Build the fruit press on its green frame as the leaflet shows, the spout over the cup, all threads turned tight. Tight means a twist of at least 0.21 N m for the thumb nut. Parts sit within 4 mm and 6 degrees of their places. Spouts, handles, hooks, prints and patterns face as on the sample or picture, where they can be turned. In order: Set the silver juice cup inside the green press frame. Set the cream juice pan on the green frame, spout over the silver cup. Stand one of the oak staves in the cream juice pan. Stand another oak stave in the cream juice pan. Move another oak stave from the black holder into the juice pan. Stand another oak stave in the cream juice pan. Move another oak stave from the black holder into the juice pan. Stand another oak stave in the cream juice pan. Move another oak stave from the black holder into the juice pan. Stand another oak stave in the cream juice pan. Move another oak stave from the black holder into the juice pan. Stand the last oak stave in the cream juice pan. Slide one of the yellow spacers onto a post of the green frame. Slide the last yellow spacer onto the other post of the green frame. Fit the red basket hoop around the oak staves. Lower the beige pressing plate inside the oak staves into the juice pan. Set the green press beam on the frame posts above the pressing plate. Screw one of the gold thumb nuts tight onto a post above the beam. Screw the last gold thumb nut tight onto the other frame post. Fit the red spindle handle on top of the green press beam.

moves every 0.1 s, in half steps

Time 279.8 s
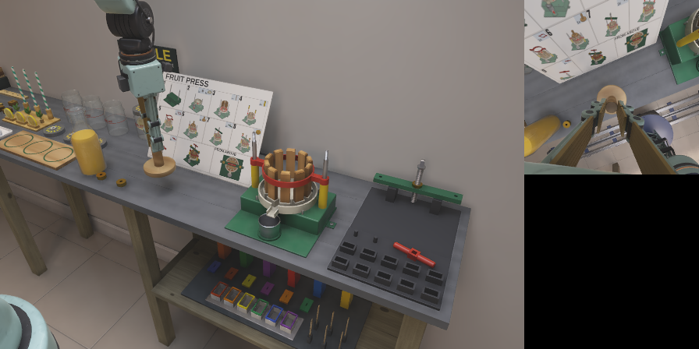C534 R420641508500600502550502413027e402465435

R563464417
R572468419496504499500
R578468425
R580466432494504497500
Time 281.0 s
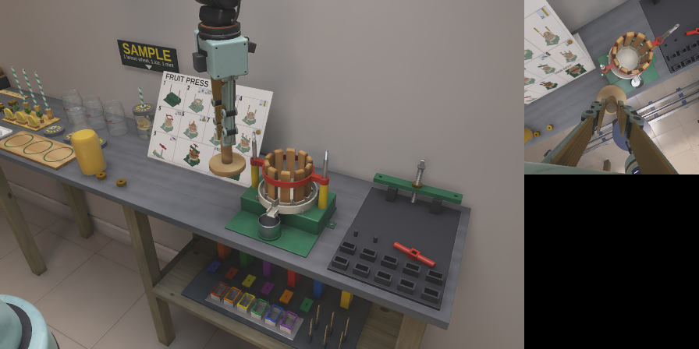C534 R476618474498600501543502410027e425454404

R608470508498504496500
R609472517498504496500
R607472521
R603484525500502494500
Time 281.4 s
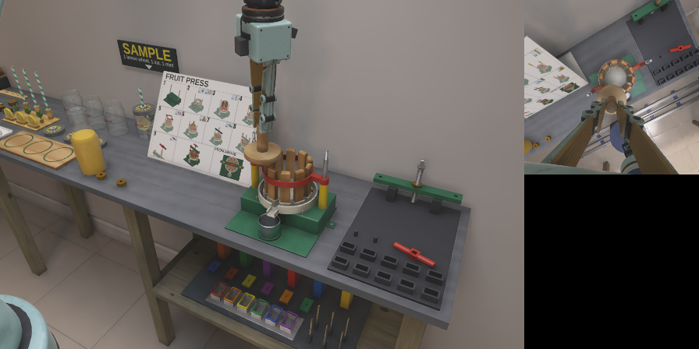C534 R499611477498600500540501408027e436459406

R592502526501502496500
R561522519501502496500
R529534510
R507526504
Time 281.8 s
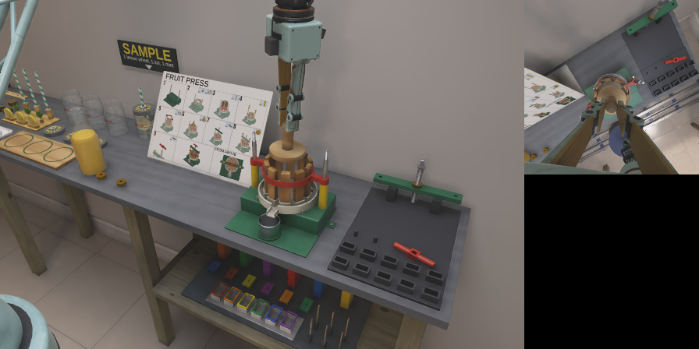C534 R513614481498600499539500408027e445465411

hold
hold
hold
R501510501
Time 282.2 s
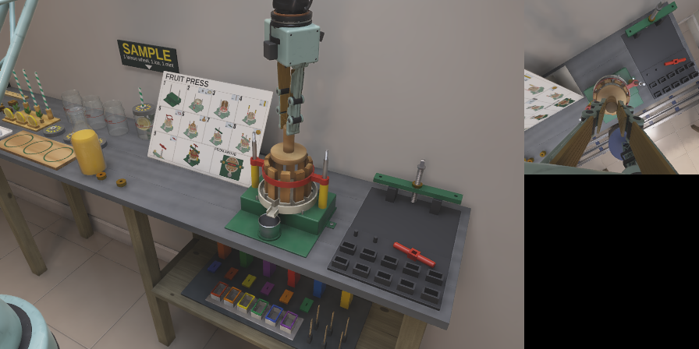C534 R513615481500600500539500408027e444465411

R500518500
R499520501
R499516501
R500524500
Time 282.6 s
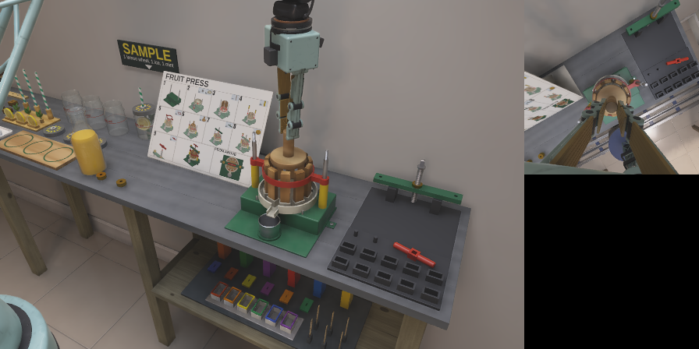C534 R513619481500600500539500408027e446466413

R500536500
R500546500
R500550500
R500552500
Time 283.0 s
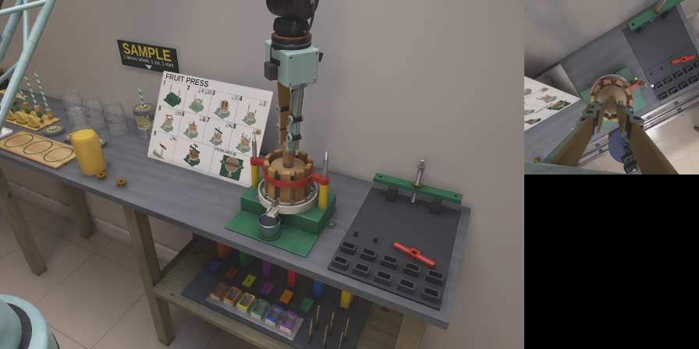C534 R513629481499600500539500408027e449470416

R500552500
R499550499
R499546499
R500532500
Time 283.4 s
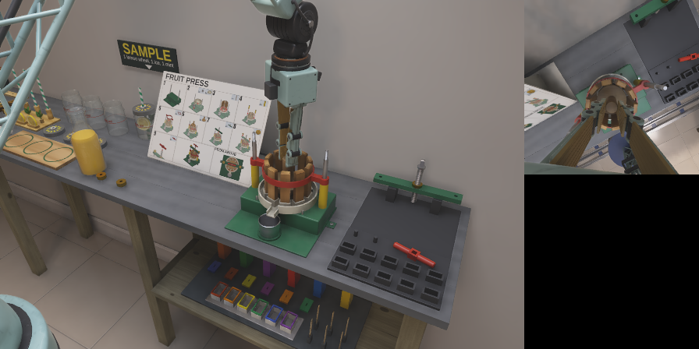C534 R513640481499600500539500408027e453475420

R500520500
R500520500
R500522500
R500522500
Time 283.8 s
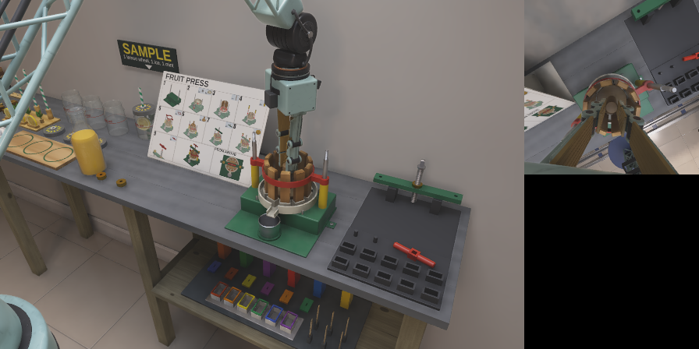C534 R513645481500600500539500408027e455477422

R499518499
R500510500
R500502500
hold
hold
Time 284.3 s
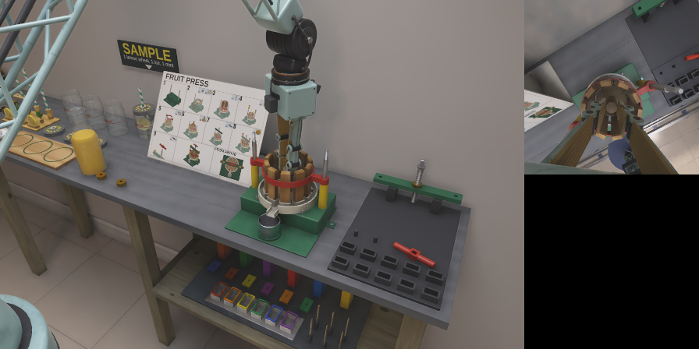C534 R513647481500600500539500408027e456478423

R500502500500500500515
hold
hold
hold
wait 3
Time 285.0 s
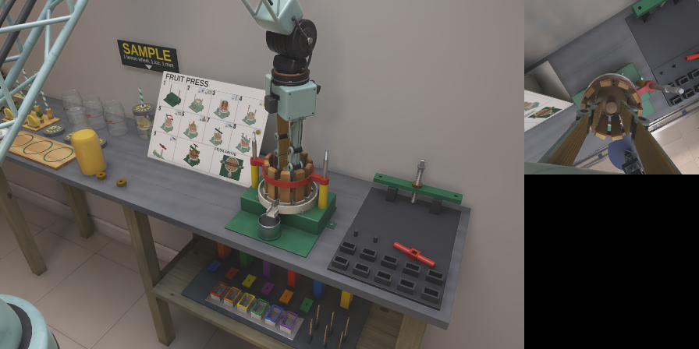C534 R513648481500600500539500408043e456478423

hold
hold
hold
R500480500
R501456501500502500512
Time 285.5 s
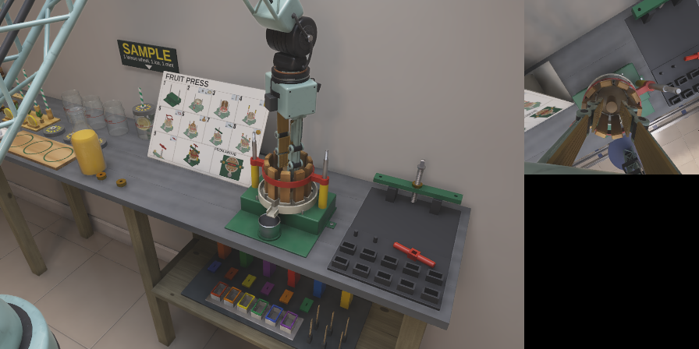C534 R513645481500600500539500408043e455477422

R509430502500504500500
R524418506500506500500
R549424509499512501500
R572440513499520501500
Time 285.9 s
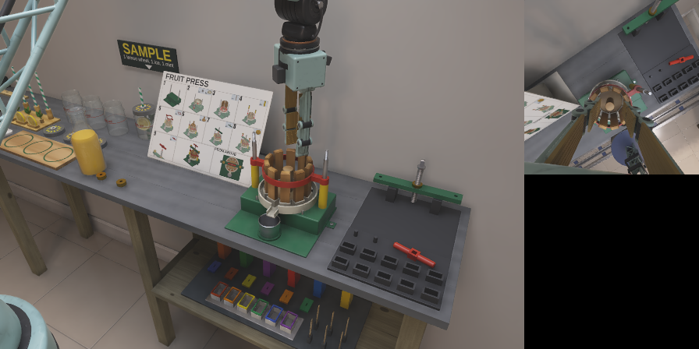C534 R520628483500600500532500405055e452472417

R590472516500526500500
R599494516500528500500
R603512514500530500500
R604520513501530499500
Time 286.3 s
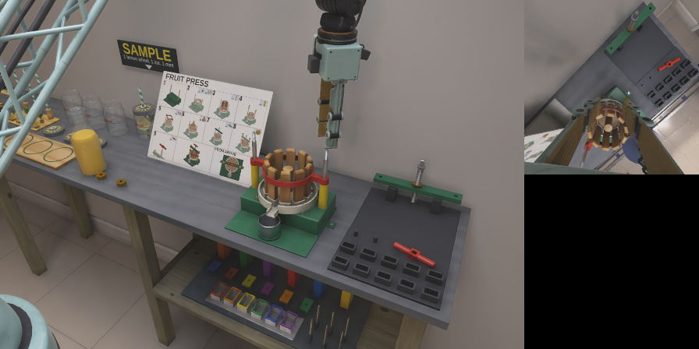C534 R541627486498600499511500401055e464481419

R602522508501530496500
R604522507501530496500
R604522504501530496500
R605522500501528496500
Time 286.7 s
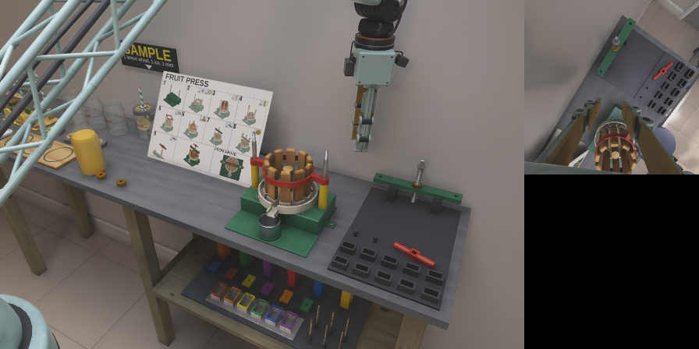C534 R563631487498600499489499401055e478495422

R603522498501528496500
R605524497501530496500
R603524496501530496500
R603522493501528496500
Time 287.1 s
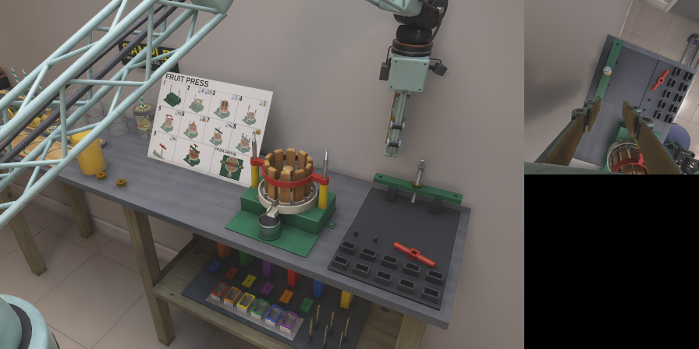C534 R585635486498600499468499405055e492512424

R600522490501528496500
R591522488501526496500
R570518490501520496500
R548512494501514496500
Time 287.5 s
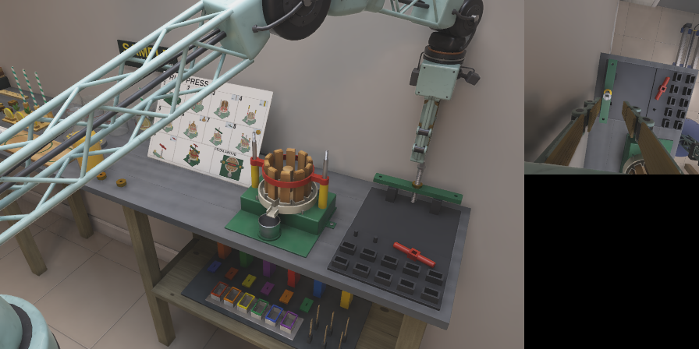C534 R602639484498600500452499412055e504531423

R524506497
R510504498
hold
hold
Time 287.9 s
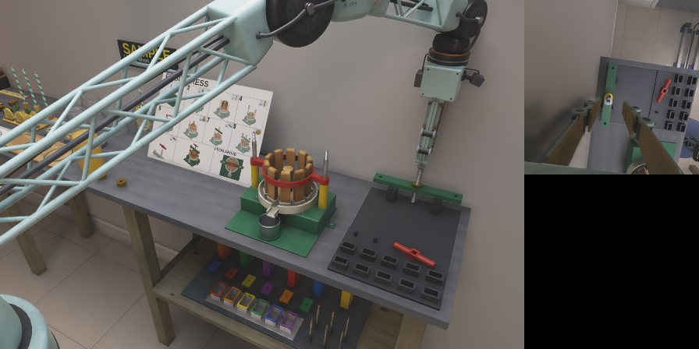C534 R604639484499600500451500413055e506534423

R500508500501500499508
R499516499
R500520497
R499514499
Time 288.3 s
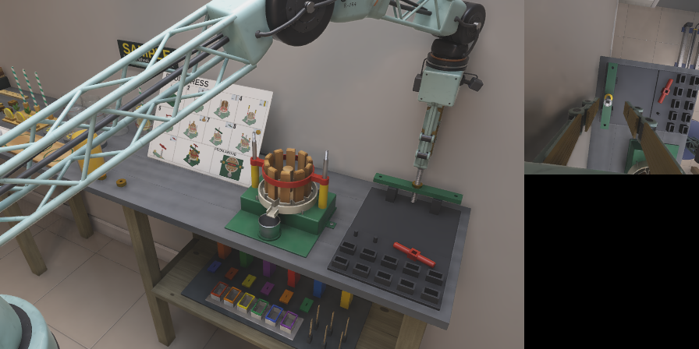C534 R604642484500600500451500413063e506533423

R499508499
R500502500
hold
R500504500
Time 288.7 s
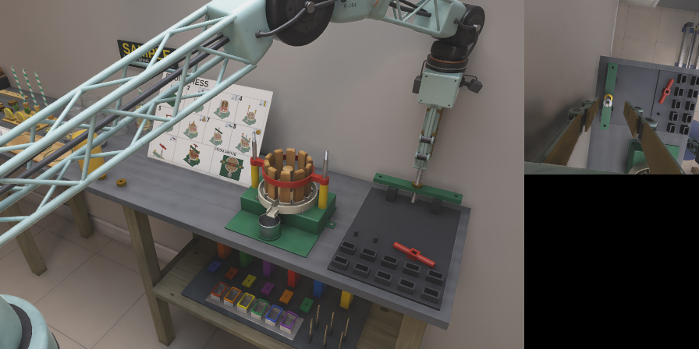C534 R604643484500600500451500413063e506533423

R500522500
R500544500
R500564500
R500570500
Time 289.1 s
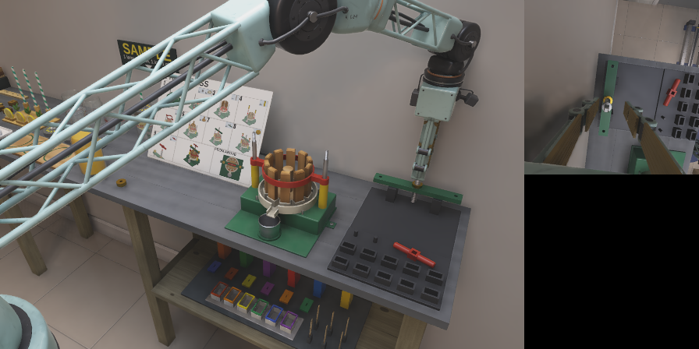C534 R604653483500600500451500413063e507537424

R500572500
R500572500
R500552500
R500534500
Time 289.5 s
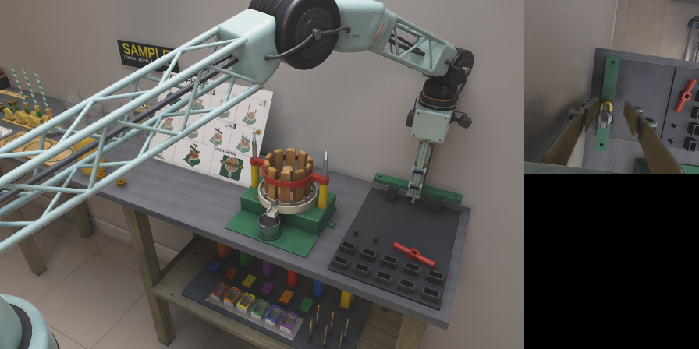C534 R604667483499600500451500413063e509543425

R500516500
hold
hold
hold
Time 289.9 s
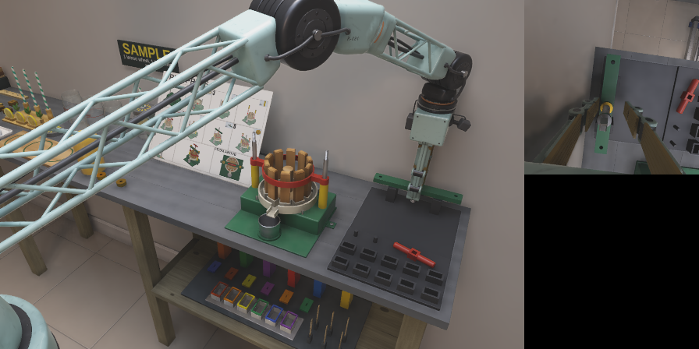C534 R604668483500600500451500413063e509544425

R500500500500500500463
hold
hold
hold
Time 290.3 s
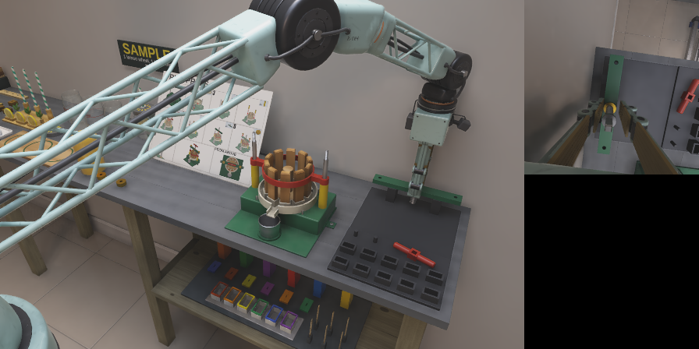C534 R604668484500600500451500413032e509544425

hold
hold
hold
R500500500500500500493
R500500500500500500504
